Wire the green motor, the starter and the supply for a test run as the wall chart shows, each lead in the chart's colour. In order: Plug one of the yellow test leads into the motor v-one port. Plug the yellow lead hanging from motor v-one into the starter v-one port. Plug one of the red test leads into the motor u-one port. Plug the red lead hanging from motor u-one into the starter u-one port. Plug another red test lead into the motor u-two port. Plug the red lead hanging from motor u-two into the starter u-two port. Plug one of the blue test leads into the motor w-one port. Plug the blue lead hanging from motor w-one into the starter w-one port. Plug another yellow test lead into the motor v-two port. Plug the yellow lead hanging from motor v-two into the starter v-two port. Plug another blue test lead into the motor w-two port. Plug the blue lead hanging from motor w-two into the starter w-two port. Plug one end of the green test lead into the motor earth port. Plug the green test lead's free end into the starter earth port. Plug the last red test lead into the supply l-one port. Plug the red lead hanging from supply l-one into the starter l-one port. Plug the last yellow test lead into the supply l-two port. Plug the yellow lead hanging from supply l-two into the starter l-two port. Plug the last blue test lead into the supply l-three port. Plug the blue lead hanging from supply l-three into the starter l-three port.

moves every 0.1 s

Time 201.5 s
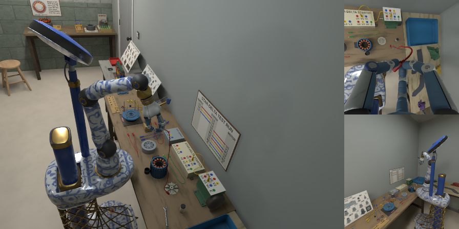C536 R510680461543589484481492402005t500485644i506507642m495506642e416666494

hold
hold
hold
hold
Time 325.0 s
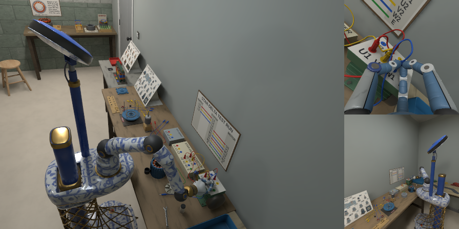C536 R597784466580524555559481422003t500490644i506507643m496508643e503704460

Rm521483480
Ri475483478
hold
Rt500520487
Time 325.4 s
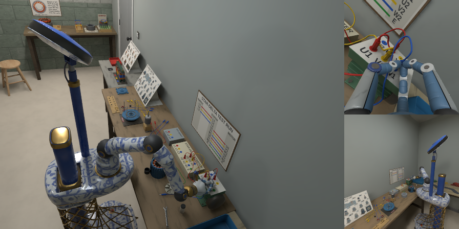C536 R597784466580526555560481422002t500491643i507507644m497508642e503704460

Rt500515491i480487484m516487485
R500502500t500505498i493495496m506495496
R500500500498500503500t500499500i501500500m499500500
R501497501491499511500t500498500i501501500m499501500
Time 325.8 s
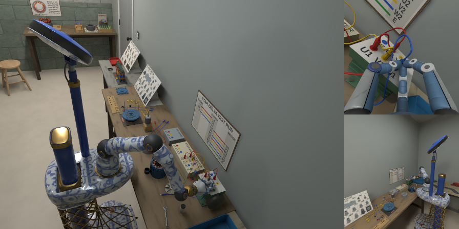C536 R597784466579530554560481423003t500491643i509507645m496507643e503704460

R502494502483498520500t500497500i501501499m498502500
R502492503479498525500t500497500m498502500
R503492502479498525500i502500500m498502500
R504491501479498525500
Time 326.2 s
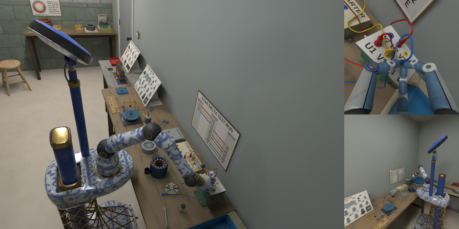C536 R597783466560568543569483430008t500488643i509509644m493509643e501695472

R504492502479498526500
R505492502479498526500e517517539
R505493502479498526500
R505493502479498526500t500499501i501500501m498500501
